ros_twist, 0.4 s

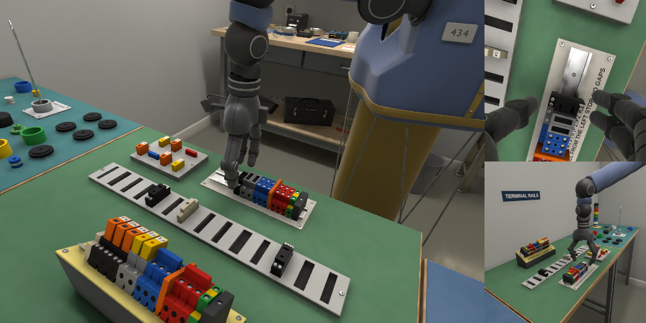R 498 -523 64, 0 0 -100, -99 10 0, 68, tips 0 -46 176, 15 45 178, -15 45 178. Camera 983 -429 418, -81 -15 -56, -21 98 5

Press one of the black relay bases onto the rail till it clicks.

twist: {linear: {x: 0.086, y: -0.026, z: 0.002}, angular: {x: 0.01, y: 0.00, z: 0.00}}
gripper: {position: 0.068}
thumb: {thumb_x: 0.000, thumb_y: 0.000, thumb_z: 0.000}
index: {index_x: 0.000, index_y: 0.000, index_z: 0.000}
middle: {middle_x: 0.000, middle_y: 0.000, middle_z: 0.000}
